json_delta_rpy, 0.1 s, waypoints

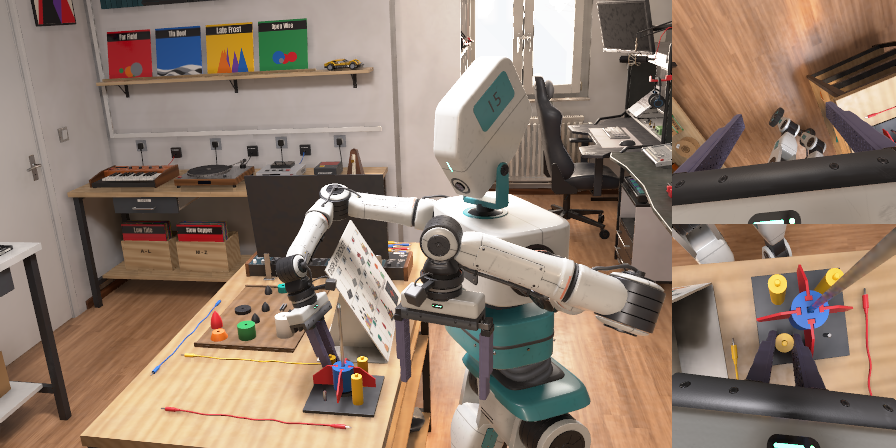R 434 -110 64, -25 23 -94, 69 72 -1, 24. L 365 393 283, 0 0 -100, 70 -71 0, 128. Base. Camera 780 1282 890, -25 -92 -31, -96 29 -7

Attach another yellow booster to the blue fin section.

{"right": {"position": {"x": -0.9, "y": -0.5, "z": -2.0}, "rotation": {"roll": 0.2, "pitch": 0.1, "yaw": -0.3}, "grip": 0.27}, "left": {"position": {"x": 0.2, "y": -0.5, "z": 0.4}, "rotation": {"roll": 0.1, "pitch": 0.0, "yaw": -0.5}}, "base": {"forward": 0.0, "left": -0.1, "turn_left": 0.0}}
